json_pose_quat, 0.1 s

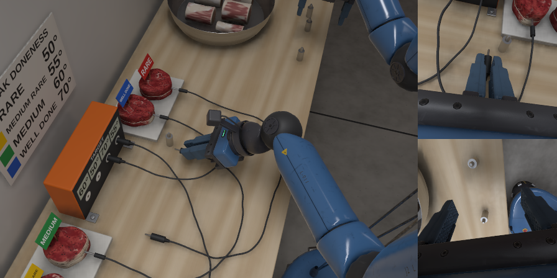R 371 -513 102, 9 -7 -99, -99 -15 -8, 94. L 514 -38 43, 80 10 -60, 12 -99 0, 11. Base. Camera 259 463 848, 23 -54 -81, -92 -40 1
{"right": {"position": [0.371, -0.513, 0.102], "rotation": [0.004, -0.755, 0.653, -0.055], "gripper": 0.094}, "left": {"position": [0.514, -0.038, 0.043], "rotation": [0.028, -0.892, -0.052, -0.448], "gripper": 0.011}, "base": [0.000, 0.000, 0.000]}

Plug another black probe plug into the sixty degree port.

{"left": {"position": [0.525, -0.006, 0.064], "gripper": 0.000}}
